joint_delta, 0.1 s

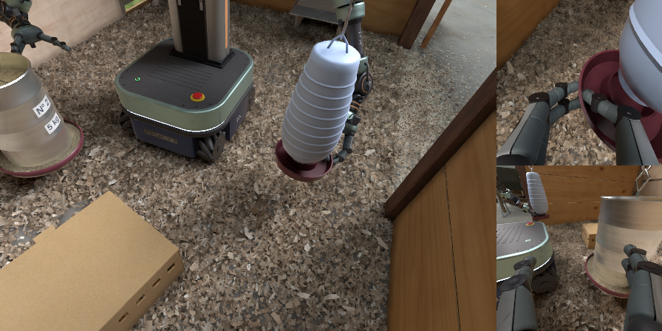R joints -21 41 48 -44 92 127, 245 -391 326, 41 89 -19, 91 -41 6, 126, tips 0 -75 146, 12 74 147, -12 74 147. L joints -37 40 49 -3 39 149, 193 590 211, 76 0 -65, 19 -96 22, 0, tips 0 13 143, 12 -7 147, -12 -1 139. Torso joints 300. Camera 817 533 825, -62 -20 -76, -37 93 6

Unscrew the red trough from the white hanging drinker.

R500500499500501500500 L556479425435529530500t500485492i500506498m500513492
